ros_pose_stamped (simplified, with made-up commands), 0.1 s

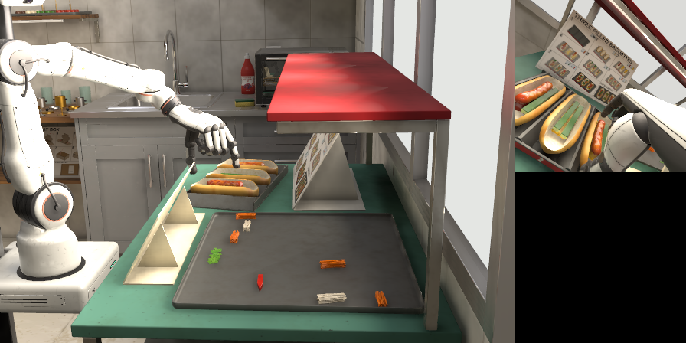R 456 271 90, 17 -5 -98, 97 -19 18, 77, tips 21 -1 177, 21 133 178, 9 61 105, -14 57 94, -30 56 85. Base. Camera 720 -1406 540, -8 96 -27, 100 8 -2
pose: {position: {x: 0.4564, y: 0.2712, z: 0.0902}, orientation: {x: 0.771, y: 0.631, z: 0.050, w: 0.074}}
gripper: {position: 0.0767}
thumb: {thumb_x: 0.0212, thumb_y: -0.0008, thumb_z: 0.1770}
index: {index_x: 0.0210, index_y: 0.1330, index_z: 0.1782}
middle: {middle_x: 0.0088, middle_y: 0.0614, middle_z: 0.1049}
ring: {ring_x: -0.0137, ring_y: 0.0570, ring_z: 0.0938}
little: {little_x: -0.0305, little_y: 0.0555, little_z: 0.0849}
base: {forward: 0.0000, left: 0.0000, turn_left: 0.000}

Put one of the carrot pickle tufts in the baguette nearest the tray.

pose: {position: {x: 0.4347, y: 0.2473, z: 0.0816}, orientation: {x: 0.767, y: 0.630, z: 0.075, w: 0.092}}
gripper: {position: 0.0758}
thumb: {thumb_x: 0.0212, thumb_y: 0.0009, thumb_z: 0.1774}
index: {index_x: 0.0209, index_y: 0.1312, index_z: 0.1787}
middle: {middle_x: 0.0088, middle_y: 0.0614, middle_z: 0.1050}
ring: {ring_x: -0.0147, ring_y: 0.0570, ring_z: 0.0938}
little: {little_x: -0.0302, little_y: 0.0554, little_z: 0.0844}
base: {forward: 0.0000, left: -0.0001, turn_left: 0.000}
